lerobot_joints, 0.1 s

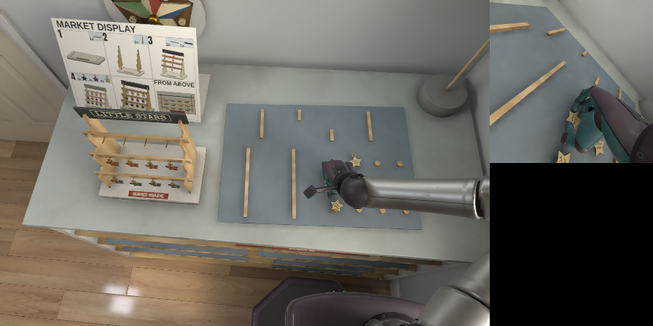R joints 44 91 47 112 28 -46 -89, 474 49 9, -9 -4 -100, 98 19 -10, 14, tips 18 27 106, 18 67 107, 7 44 75, -10 40 66, -21 39 60. Torso joints 896. Base. Camera 122 230 988, 38 7 -92, 9 -100 -4
{"j1.pos": 44.2, "j2.pos": 91.0, "j3.pos": 47.5, "j4.pos": 111.6, "j5.pos": 28.4, "j6.pos": -45.6, "j7.pos": -88.5, "grip.pos": 14, "thumb_x.pos": 17.7, "thumb_y.pos": 26.6, "thumb_z.pos": 106.3, "index_x.pos": 17.5, "index_y.pos": 67.1, "index_z.pos": 107.3, "middle_x.pos": 6.5, "middle_y.pos": 43.6, "middle_z.pos": 74.5, "ring_x.pos": -9.8, "ring_y.pos": 40.5, "ring_z.pos": 65.8, "little_x.pos": -21.4, "little_y.pos": 39.2, "little_z.pos": 59.8, "t1.pos": 895.7, "forward.pos": 0.0, "left.pos": 0.0, "turn_left.pos": 0.0}

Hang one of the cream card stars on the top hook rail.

{"j1.pos": 44.5, "j2.pos": 91.6, "j3.pos": 47.7, "j4.pos": 111.4, "j5.pos": 28.2, "j6.pos": -45.8, "j7.pos": -89.0, "grip.pos": 14, "thumb_x.pos": 17.7, "thumb_y.pos": 26.5, "thumb_z.pos": 106.3, "index_x.pos": 17.5, "index_y.pos": 67.2, "index_z.pos": 107.3, "middle_x.pos": 6.5, "middle_y.pos": 43.7, "middle_z.pos": 74.6, "ring_x.pos": -9.8, "ring_y.pos": 40.5, "ring_z.pos": 65.8, "little_x.pos": -21.1, "little_y.pos": 39.2, "little_z.pos": 60.0, "t1.pos": 895.2, "forward.pos": 0.1, "left.pos": 0.1, "turn_left.pos": 0.0}
